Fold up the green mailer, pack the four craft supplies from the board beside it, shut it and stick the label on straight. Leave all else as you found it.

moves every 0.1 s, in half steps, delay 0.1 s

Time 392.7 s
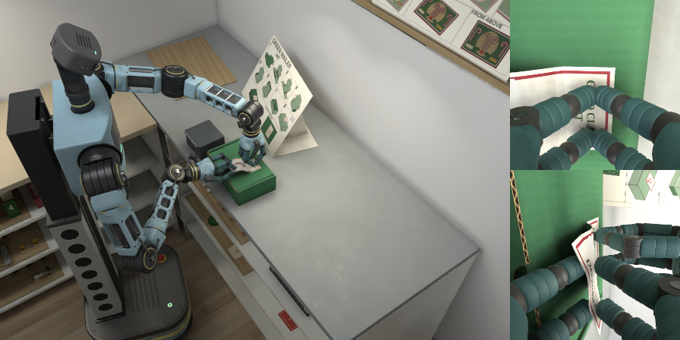C548 R468823548582531548527405515006t519486630i519508629m481509629r481492629e403815448 L487827559500600500587500549000t519506630i519494631m481492630r481505630e420766596

Rt500498500i500503501m500503501r500495502 Lt500481489i500528480m500528482r500473482
Rt500498500i500503501m500503501 Lt500476485i500534474m500533476r500468476
Rt500498500
Lm500532477r500469476
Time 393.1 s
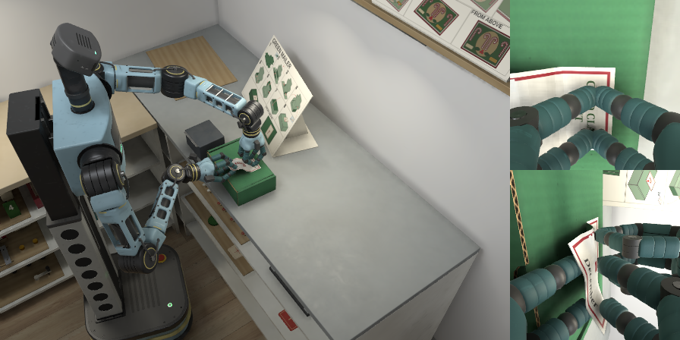C548 R468823548582531548527405515011t519484630i519511630m481512630r481491629e403815449 L487827559500600500587500549000t519505629i519495630m481494629r481503629e420766596

R497500501r500495501
R489500496i500501500m500501500 Lt500477486i500534475m500533477r500468476
R478498490499498502500
R471498485499500504500r500496501
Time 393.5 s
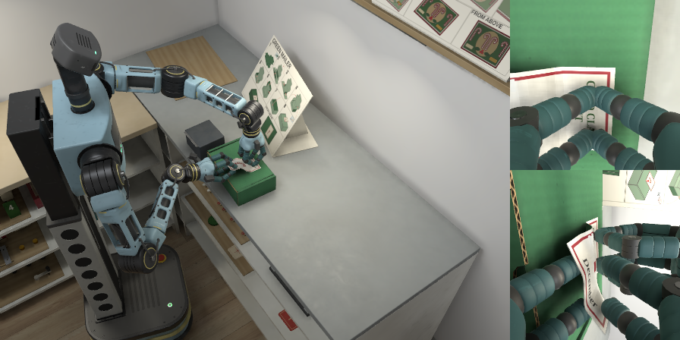C548 R467823548582531548527405515014t519483631i519513631m481513630r481489630e403815448 L487827559500600499587500549000t519505629i519495630m481494629r481503629e420766596

R468496484499500504500m500501500r500498501e493494480 Lt500477486i500535474
R468494484499500504500 Lt500480488i500531477m500530479r500471479
R472492479499502502500 Lt500486492i500523485m500522486r500479486
R492488454501514498500 Lt500492496i500514492m500513493r500488493
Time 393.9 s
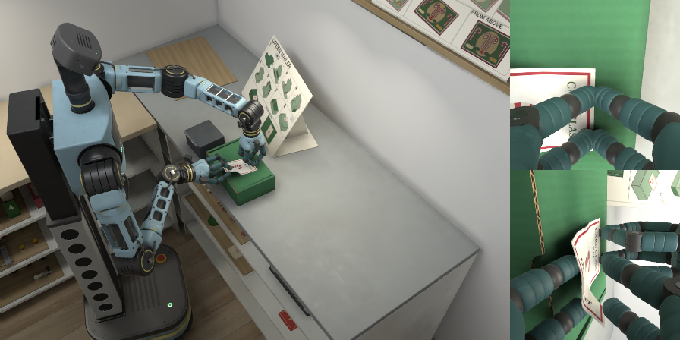C548 R462823545581533548529406516015t519482631i519513631m481514631r481487631e401814444 L487827559500600499587500549000t519505629i519495630m481494629r481503629e420766596

R515480425504528491500 Lt500499500i500504498m500503499r500498499
R533474401503538486500 Lt500501500i500501499m500500499r500501500
R540472393504544484500e480490469
R543472392504546484500e485490473 Lt500491495i500515491m500514492r500486492
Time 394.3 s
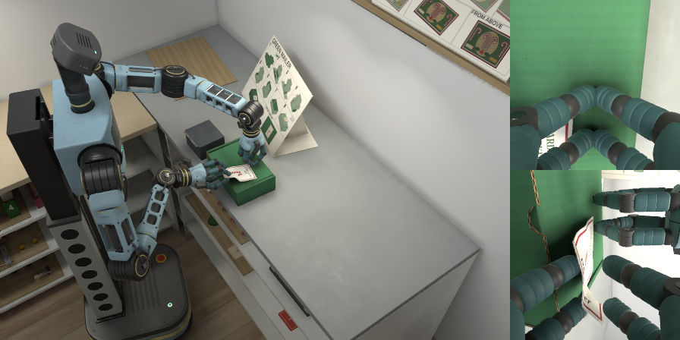C548 R465820533589529536527404511014t519483631i519513631m481514631r481487631e397812439 L487827559500600499587500549000t519507630i519494630m481492630r481506630e420766596

R540474398506544485500 Lt500481489i500528480m500527482r500473481
R529480428504532489500 Lt500477485i500534474m500532476r500468475
R515488461 Lt500478486i500533475m500532477
Lt500478487r500469477
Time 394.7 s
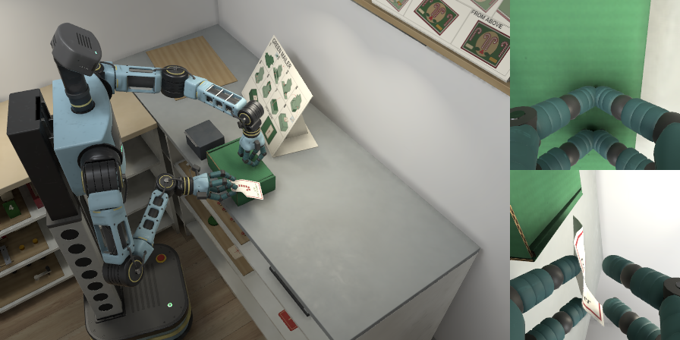C548 R471816517596522516522402503014t519483631i519513631m481514631r481487631e395811435 L487827559500600499587500549000t519505628i519495629m481494628r481504628e420766596

Lt500478487i500533476
Lr500468477
Lm500532478
R497492501 L498488499500504500500t500481489i500530479m500528481r500472480
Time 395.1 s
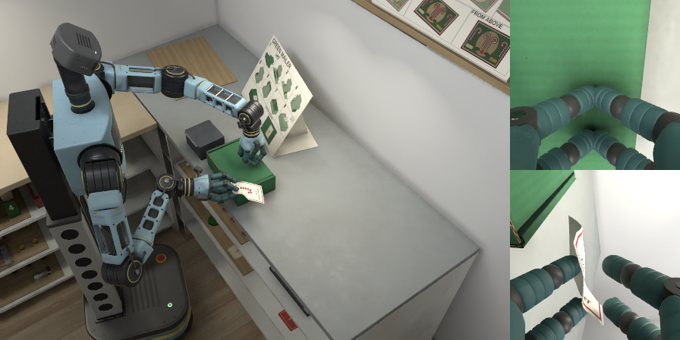C548 R472815516597521515521402502014t519483631i519513631m481514631r481487631e395811436 L487827559500600499587500549000t519504629i519495629m481494629r481503629e420766596

R498480499 L497466501500512500500t500495496i500513491m500512492r500489492
R496468505 L499452502500526500500t500512501i500491500m500491500r500511500
R497462514500496500500 L500450504500542500500t500518502i500482502m500483502r500519502
R494466532500490500500 L504458506500560500500r500518503
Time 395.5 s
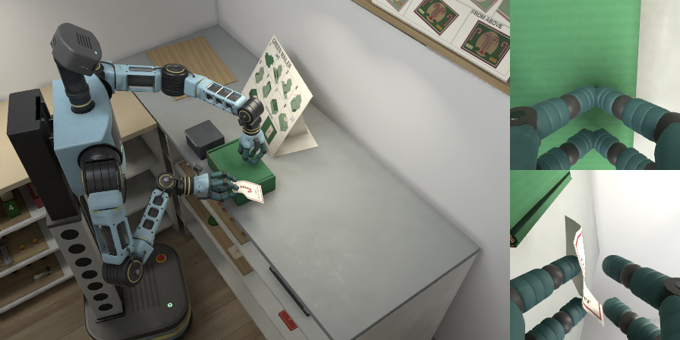C548 R471812516597521515521402502014t519483631i519513631m481514631r481487631e395811436 L487822559500600500591500541000t519509629i519493629m481491628r481507628e420763597

R494478549500482500500 L507460505500574500500i500487502m500489502
R492490561500478500500 L507460505500584500500t500503501i500495501m500496501r500505501
R492498567500476500500e526508522 L507456505501586498500t500500501i500499500r500501500
R491498569500476500500e527506525 L506456507501588498500t500499500
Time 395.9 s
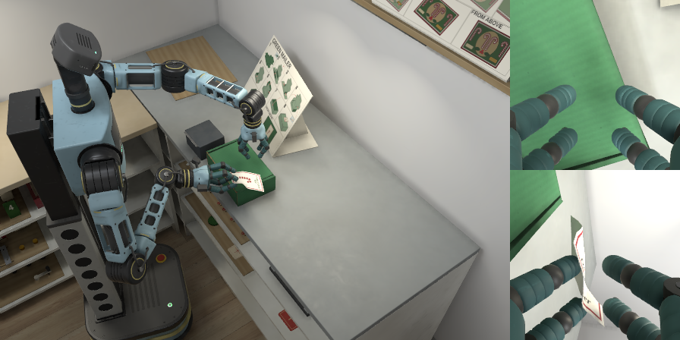C548 R471809524595521524521402504014t519483631i519513631m481514631r481487631e398813440 L488815560500600500600500500028t519523631i519478631m481478631r481522631e421759596

R490500571500474500500 L506456507500588500500t500498500i500501500m500501500r500499500
R490500571500474500500 L506458507500588500500
R490500571500474500500 L506458507500588500500i500501500r500499500
R491500569499474502500 L504458506500588500500i500501500m500501500
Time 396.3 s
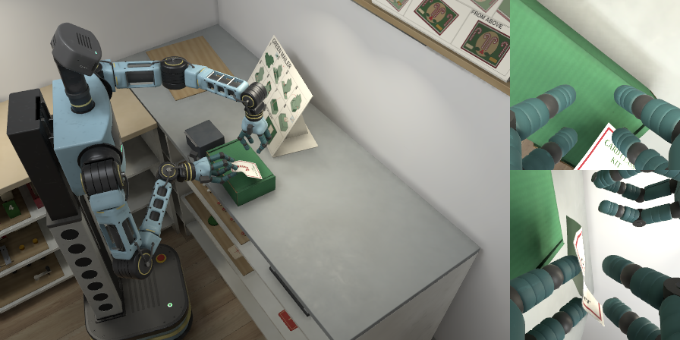C548 R470809536591521536520402507014t519483631i519513631m481514631r481487631e402814445 L490808561500600500587500451026t519521631i519479631m481479631r481521631e421755595

R490500571499474502500 L504458506500588500500t500499500i500501500m500502500r500499500
R492498557499478502500 L504466506501574498500i500501500
R493498536 L503478503501546498500m500501500r500499500
L499490502
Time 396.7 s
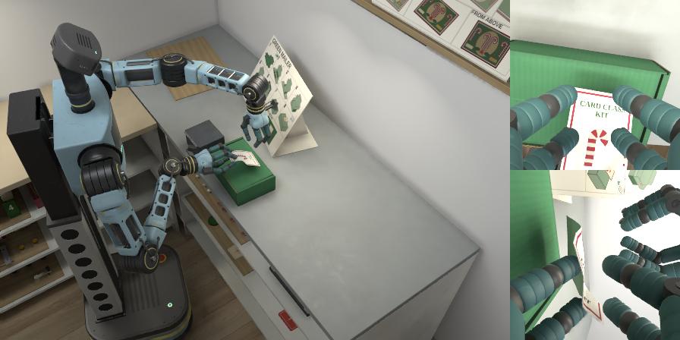C548 R468809548585522548520403510014t519483631i519513631m481514631r481487631e405815449 L491802562500600500554500416024t519520631i519480631m481480631r481520631e422752594

R497500503
hold
hold
hold
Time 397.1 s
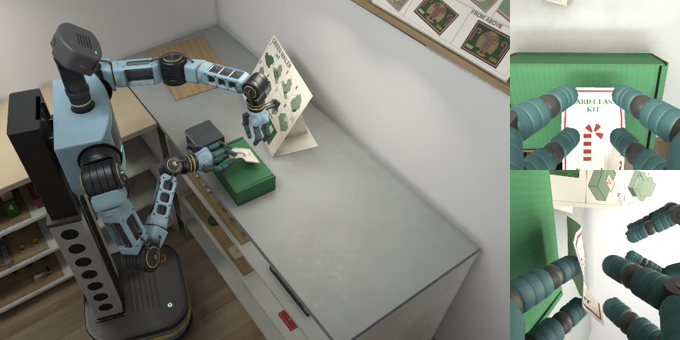C548 R468809549584523549520403511014t519483631i519513631m481514631r481487631e406815449 L491801562500600500550500414024t519520631i519480631m481480631r481520631e422752594

hold
hold
L495500502
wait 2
L497498501
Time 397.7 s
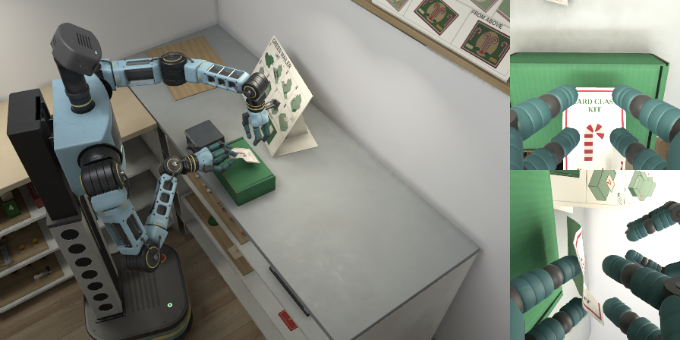C548 R468809549584523549520403511014t519483631i519513631m481514631r481487631e406815449 L491801562500600500551500414024t519520631i519480631m481480631r481520631e422752594

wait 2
R502512501 L494522498502500494500
R504526501 L493544495505500491500
R506536502e501500496 L491558495507500488500
R504538501 L491556496507500488500
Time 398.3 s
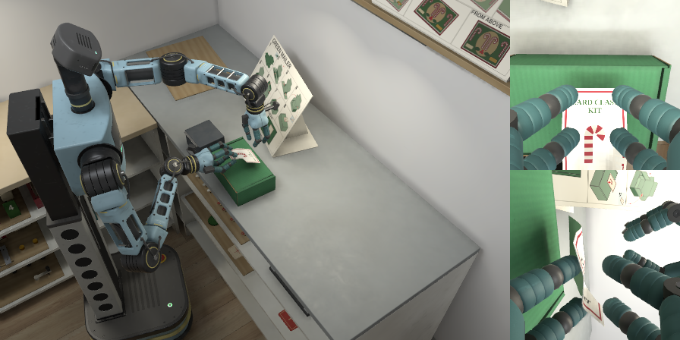C548 R469812549584523549520403511014t519483631i519513631m481514631r481487631e405815449 L491806562503600502551500414024t519520631i519480631m481480631r481520631e421755597

R498538499499500502500 L491550496506500489500
R494536498497500503500 L493544497505500491500
R491532496496500505500 L493542497505500493500
R491528496495500507500 L493538497503500493500
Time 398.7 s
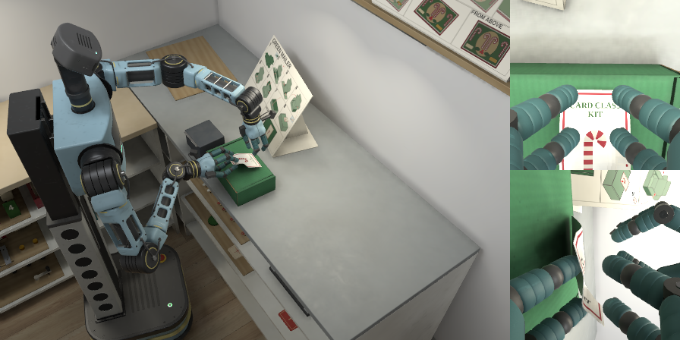C548 R469818549584524549521403511014t519483631i519513631m481514631r481487631e404815448 L490814561509599506551500414024t519520631i519480631m481480631r481520631e420758599

R493518497 L494526498
R496510499 L496514500
R498502499499500502500
hold
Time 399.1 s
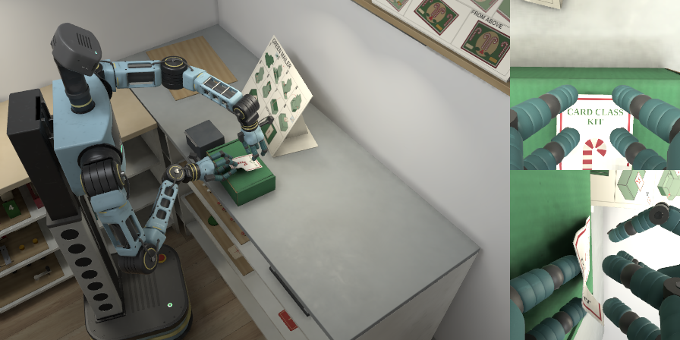C548 R468821548583527549523404513014t519483631i519513631m481514631r481487631e404815448 L490819561512599507551500414024t519520631i519480631m481480631r481520631e420760600

hold
hold
R496498499 L498514499503500497500
R494500498 L498530499505500493500
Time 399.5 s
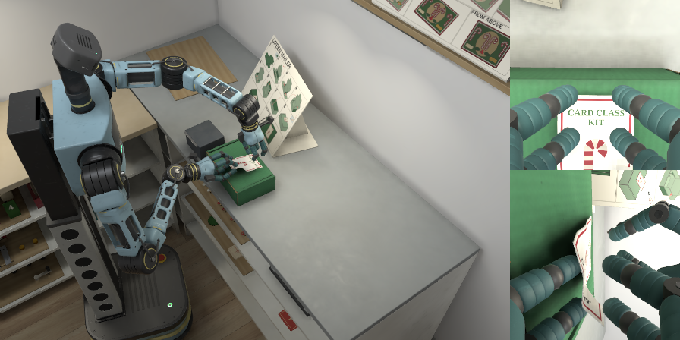C548 R468821548583527549524404513014t519483631i519513631m481514631r481487631e404815448 L490819561512599507551500414024t519520631i519480631m481480631r481520631e420760600

L498536499
L497532501
L497526501
L497522501
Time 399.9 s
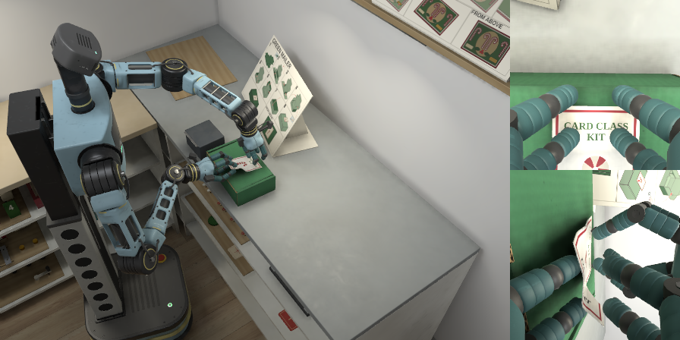C548 R468821548583527549524404513014t519483631i519513631m481514631r481487631e403815447 L490825561514599509551500414024t519520631i519480631m481480631r481520631e419763600

L498516499
hold
hold
hold
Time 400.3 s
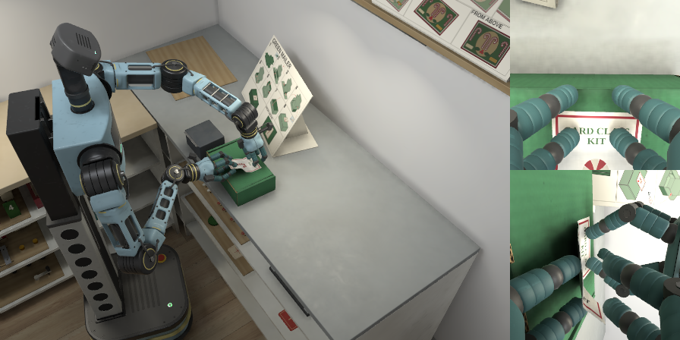C548 R468821548583527549524404513015t519483631i519513631m481514631r481486631e403815447 L490826561515599509551500414024t519520631i519480631m481480631r481519631e419763600

Ri500504501m500504501r500496500
hold
Rr500495499 Lm500501501
Ri500502500r500496500
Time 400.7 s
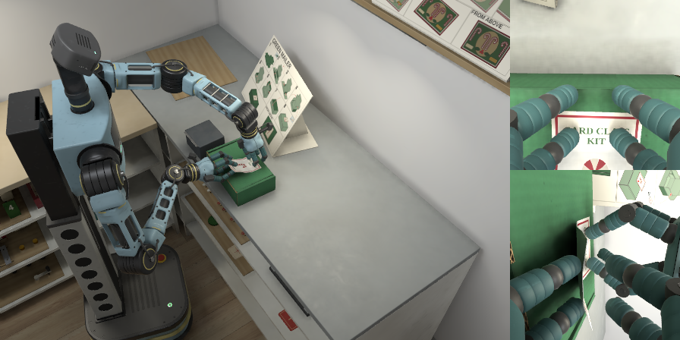C548 R468821548583527549524404513018t519483631i519516631m481517631r481483631e403815447 L490826561514599508551500414024t519520631i519480631m481480631r481519631e419763600

hold
hold
Rr500499500 L497508501501500498500
Lr500500501
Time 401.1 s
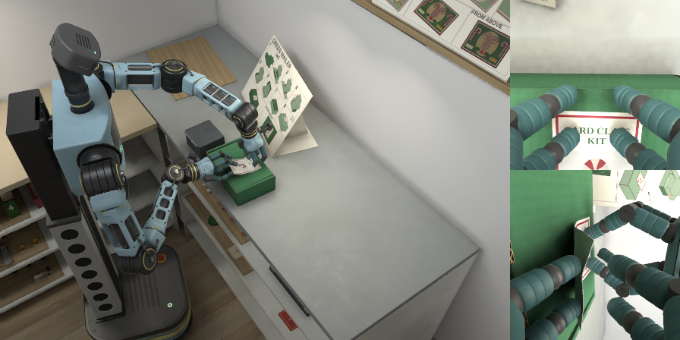C548 R468821548583527549524404513018t519483631i519517631m481517631r481481631e403815447 L490826561514599509551500414024t519520631i519480631m481480631r481520631e419763600

hold
Rr500501500 Lr500500501
R498498499 Lm500500501
R494498498
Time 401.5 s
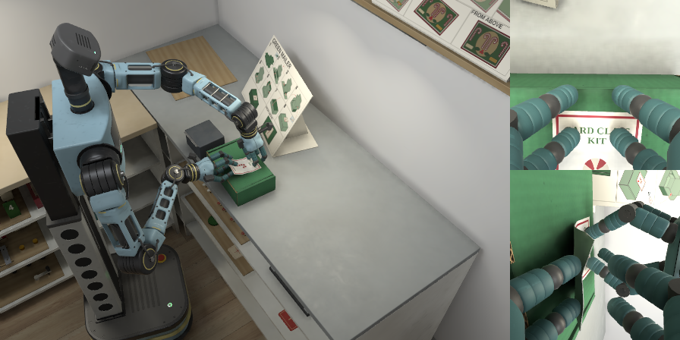C548 R468821548583527549524404513018t519483631i519517631m481517631r481481631e403815447 L490826561515599509551500414024t519520631i519480631m481481631r481520631e419763600

R491500495r500501500
R489500494
R489500494r500503500
R488498493r500504499
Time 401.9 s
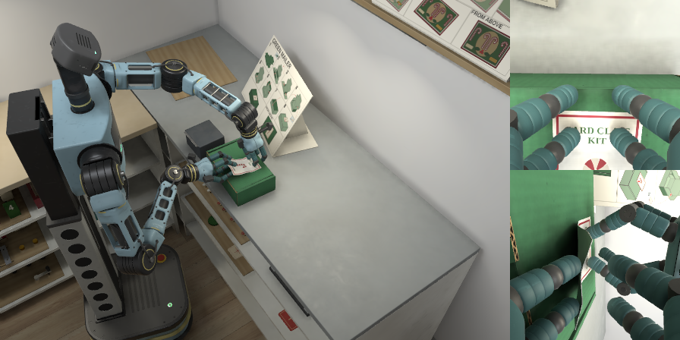C548 R467821547583527549524404513018t519483631i519517631m481517631r481479632e403815447 L490826561515599508551500414024t519520631i519480631m481481631r481520631e419763600

hold
Rr500506498
hold
Rr500507497 Lm500499501
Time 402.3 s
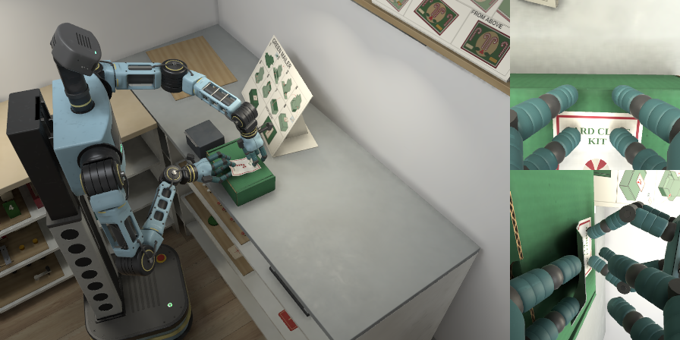C548 R466821547583527549524404513018t519483631i519517631m481517631r481480632e402815446 L490826561515599508551500414024t519520631i519480631m481481631r481520631e419763600

hold
Rr500506497
Rr500506497
L498510499m500498500
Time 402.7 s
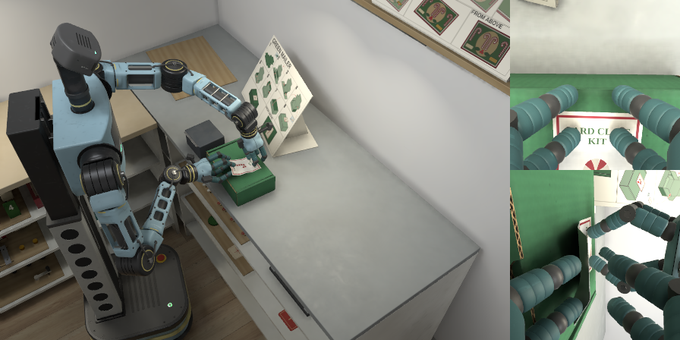C548 R466821547583527549524404513018t519483631i519517631m481517631r481483631e402815446 L490826561515599508551500414024t519520631i519480631m481481631r481520631e419763600

L498512499
R497500497497500503500
R495498496495500509500 L497512501
R495498496491500514500 Lm500499501
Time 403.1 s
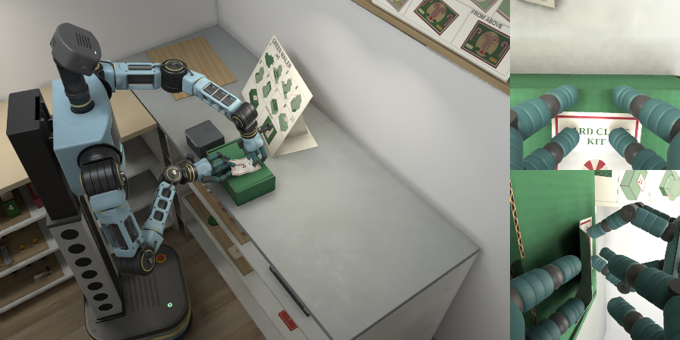C548 R466821547582529549525404514018t519483631i519517631m481517631r481484631e403814446 L490826561515599508551500414024t519520631i519480631m481480631r481519631e419763600

R495498496489502517500 Lr500502501
R494498498489502517500r500503499
R493496497489500517500 L497512501
R493496497493500514500 Lm500499501
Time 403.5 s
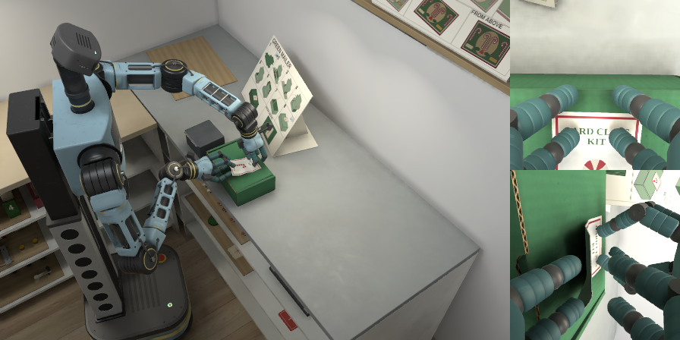C548 R465822546579539547534408519018t519483631i519517631m481518631r481484631e405815448 L490826561515599508551500414024t519520631i519480631m481480631r481519631e419763600

R494496498495500509500
Rr500500499 Lr500502501
R500500500r500498501
Rr500497501
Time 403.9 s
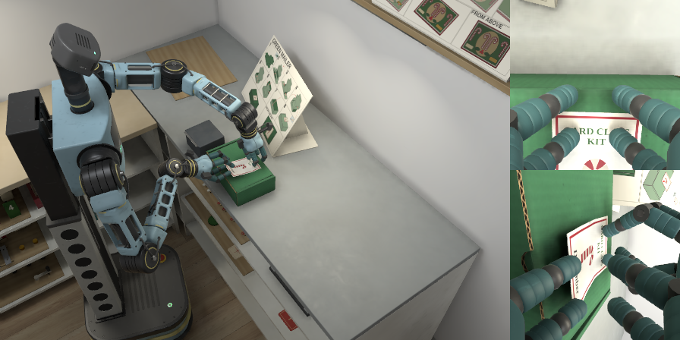C548 R464821546578543546538410521018t519483631i519517631m481518631r481485630e405815448 L490826561515599508551500414024t519520631i519480631m481480631r481519631e419763600

hold
Lm500499502
hold
R489492489 Lr500503501
R474482471500502500500e493492472
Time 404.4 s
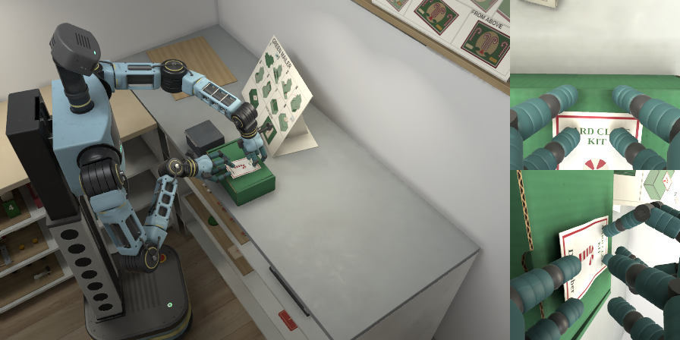C548 R464821546578543546538410521018t519483631i519517631m481518631r481483631e405815448 L490826561515599509551500414024t519520631i519480631m481481631r481520631e419763600

R479474441502510494500 L498504499500500500500
R500472410504524489500 L498490499499500502500
R525472388506538483500 L494478498497500503500
R539472374508546479500e468476443 L488468493496500505500r500500501
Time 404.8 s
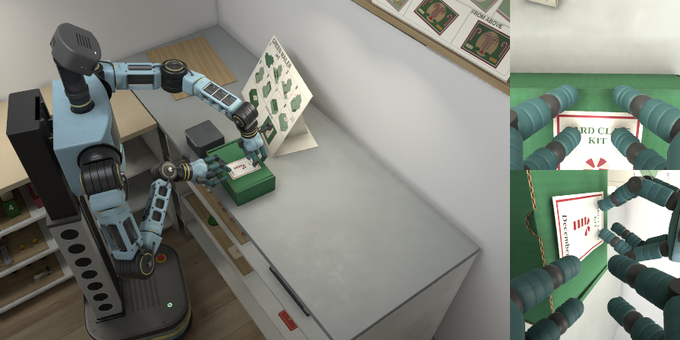C548 R464817533584539538536408516018t519483631i519517631m481518631r481483631e401812439 L490825561513599508551500414024t519520631i519480631m481480632r481521632e419763600

R545472369507550477500e473474447 L474470488495500507500m500500499r500499500
R547472370507550475500e478474451 L462482482495500509500
R537480394506540479500 L455494477495500509500r500498499
R522488436503526486500 L452500474495500509500r500499499
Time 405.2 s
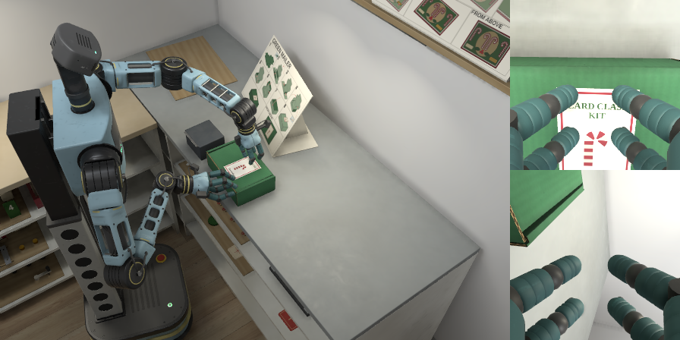C548 R472812511595527516527404504018t519483631i519517631m481518631r481483631e397807430 L485821558509599505550500414024t519520631i519480631m481480632r481521632e419762602

L452500474494500511500
L452500474494500511500
L453504476
L457512478
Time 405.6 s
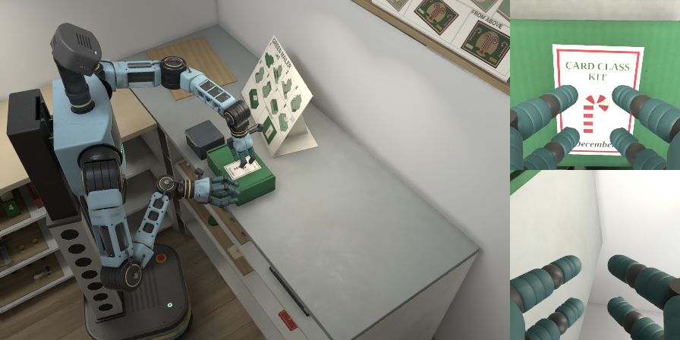C548 R473812508596524511524403502018t519483631i519517631m481518631r481483631e396807430 L477822554504600502550500414024t519520631i519480631m481480631r481520631e418763604

L468520484
L482526491499500502500
L493528497
L496530500
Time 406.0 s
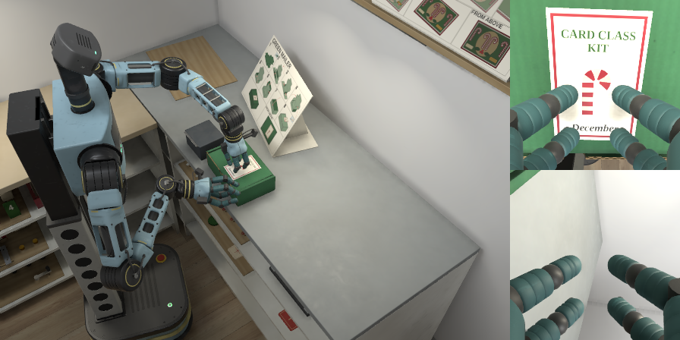C548 R473812508596524511524403502018t519483631i519517631m481518631r481483631e396807430 L473826551503600502551500414024t519520631i519480631m481480631r481520631e418765605

L497524501
hold
hold
hold
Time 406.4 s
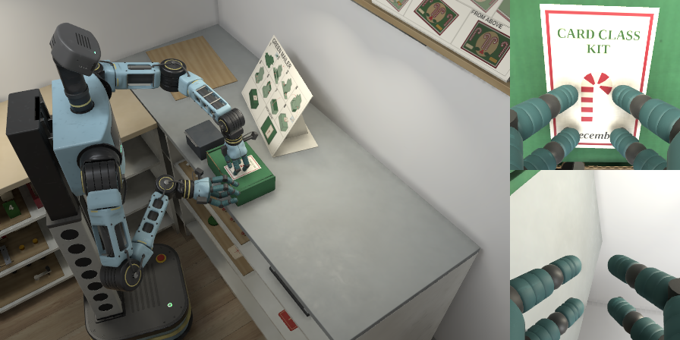C548 R473812508596524511524403502018t519483631i519517631m481518631r481483631e396807430 L473827551503600502550500414024t519520631i519480631m481480631r481520631e417766604

hold
L497498501
L497486501
L497472501i500501500
L497464501
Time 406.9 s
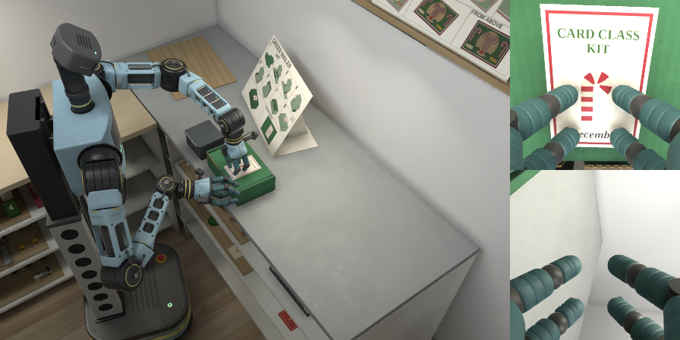C548 R473812508596524511524403502018t519483631i519517631m481518631r481483631e396807430 L473826551503600502551500414024t519520631i519480631m481480631r481520631e417765605

L497472501
hold
hold
L498498499
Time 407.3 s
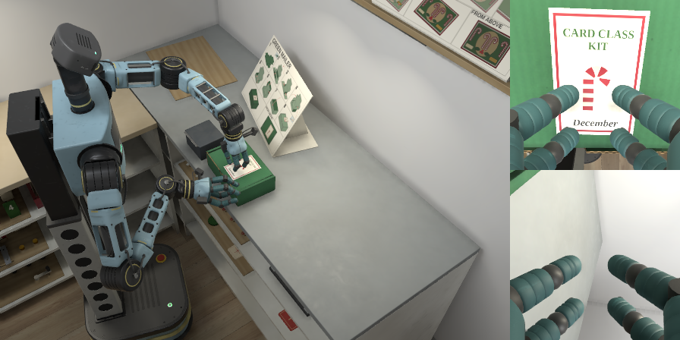C548 R473812508596524511524403502018t519483631i519517631m481518631r481483631e396807430 L473822551503600502551500414023t519520631i519481631m481480631r481520631e418763605

hold
R497498501
hold
Lt500495500i500505500m500506500r500496500
hold
Lt500495500i500505500r500496500
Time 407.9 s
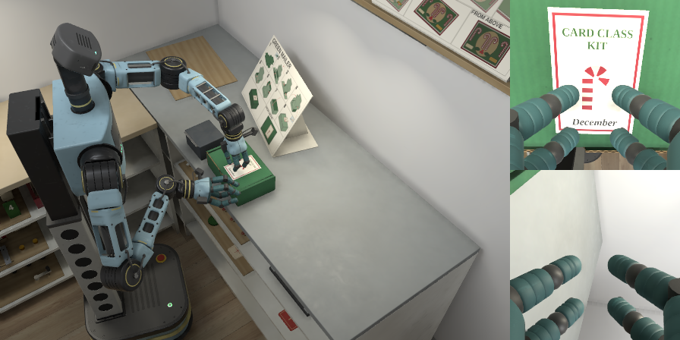C548 R473812508596524511524403502018t519483631i519517631m481518631r481483631e396807430 L473822551503600502551500414019t519518631i519483631m481482631r481519631e418763605

Lt500495500i500505500m500506500r500496500
Lt500495500i500505500m500505500r500496500
Lr500496500
Lr500496500
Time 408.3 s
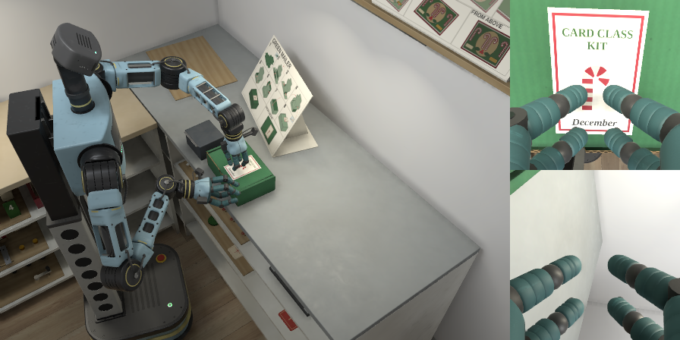C548 R473812508596524511524403502018t519483631i519517631m481518631r481483631e396807430 L473822551503600502551500414007t519512631i519488631m481488631r481514631e418763605

Lt500498499i500503499m500504499r500498499
L497500501t500494498i500508497m500509497r500493498
L497508501t500499500i500501500m500501500r500498500
L497516503t500501501i500499501r500499501
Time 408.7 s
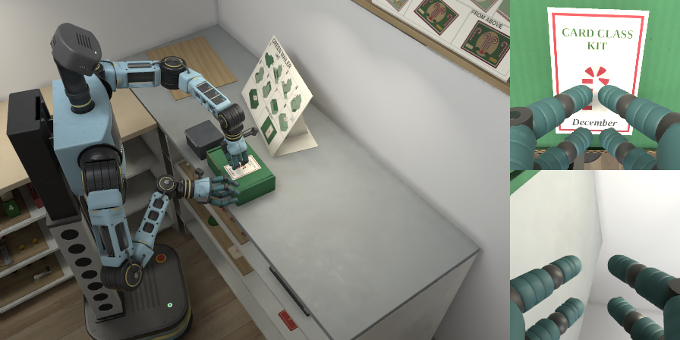C548 R473812508596524511524403502018t519483631i519517631m481518631r481483631e396807430 L473822551503600502551500414000t519508630i519493630m481494630r481509630e418764605

L497522503m500496501
L497524501
L497524501i500499500
L497522501
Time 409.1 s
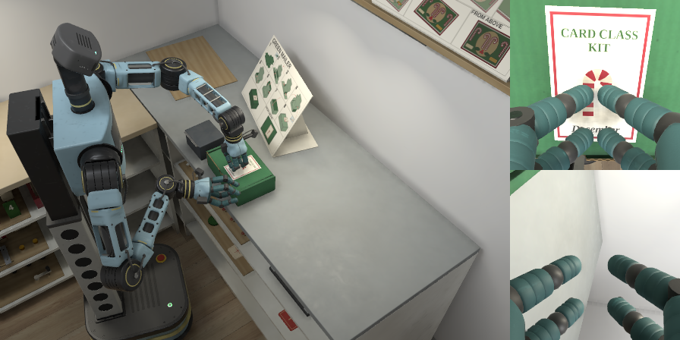C548 R473812508596524511524403502018t519483631i519517631m481518631r481483631e396807430 L473826551503600502551500414003t519510631i519491631m481491631r481510631e417765605

L497516501
hold
hold
L497508503t500501500
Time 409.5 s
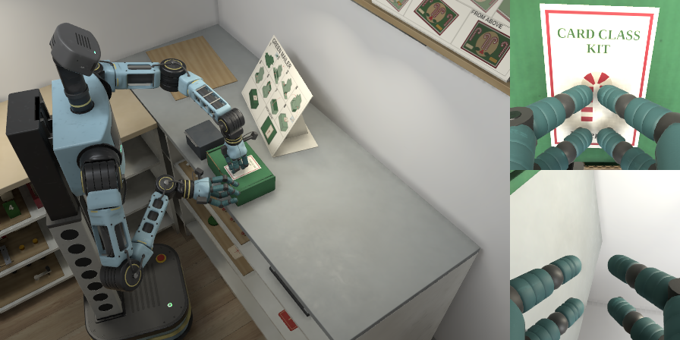C548 R473812508596524511524403502018t519483631i519517631m481518631r481483631e396807430 L473827551503600502550500414003t519509631i519490631m481490631r481509631e417766604

L499496504
L502480505
L517472513
L531470520
L543482529
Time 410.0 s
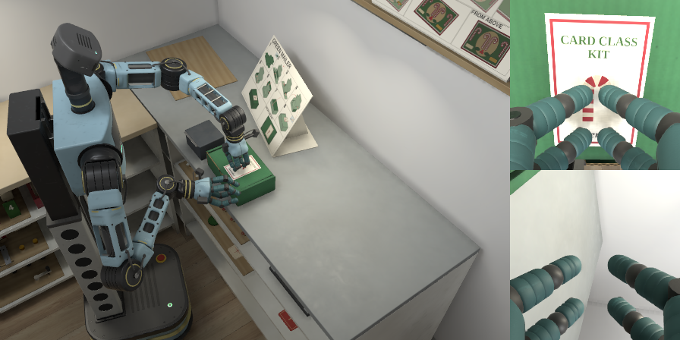C548 R473812508596524511524403502018t519483631i519517631m481518631r481483631e396807430 L476824553503600502550500414003t519510631i519490631m481490631r481510631e418764604

L546496530
L537510522
L520520514
L508524507
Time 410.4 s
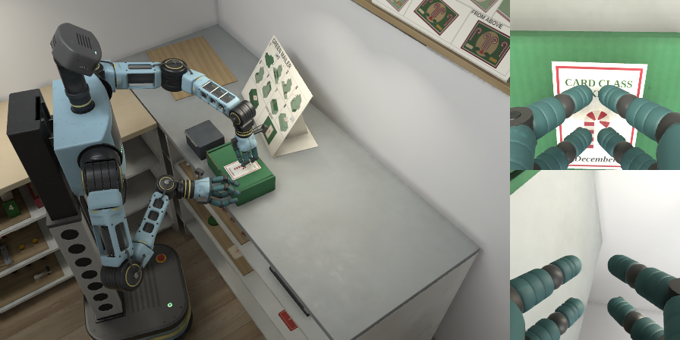C548 R473812508596524511524403502018t519483631i519517631m481518631r481483631e396807430 L482825557502600502551500414004t519510631i519490631m481490631r481510631e419764601

L501524503
L499518502
hold
hold
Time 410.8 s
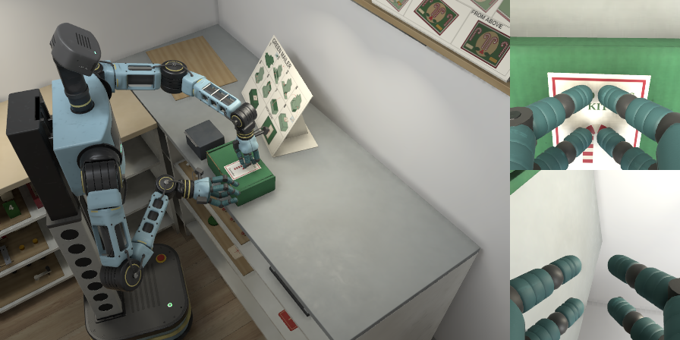C548 R473811508597524511524403502018t519483631i519517631m481518631r481483631e396807430 L483827557503600502551500414003t519510631i519491631m481490631r481509631e419765600

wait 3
L499488502m500500501
L499464504i500499501r500501501
L496430509499500502500
L494402517
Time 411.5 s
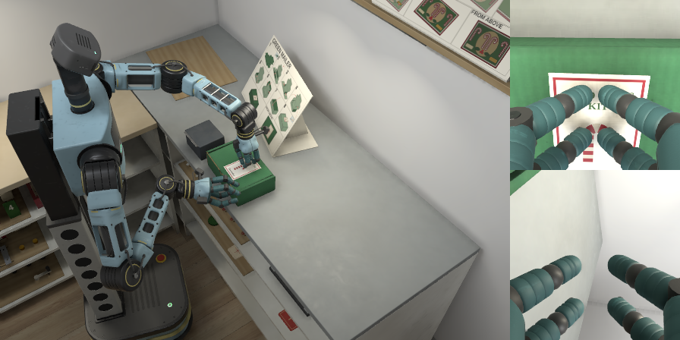C548 R473812508596524511524403502018t519483631i519517631m481518631r481483631e396807430 L483824558503600502550500414004t519510631i519490631m481490631r481510631e419762601

L490384526499500504500
L489382530498500506500i500501499
L491414524r500499499
L494452515
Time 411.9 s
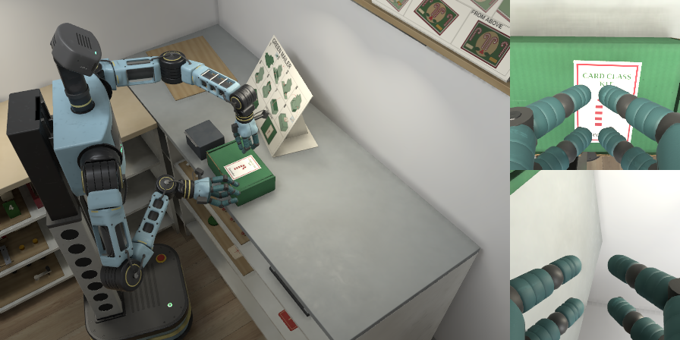C548 R473812508596524511524403502018t519483631i519517631m481518631r481483631e396807430 L482806561501600501551500414004t519510631i519490631m481490632r481511632e419754605

hold
L497496501
hold
hold
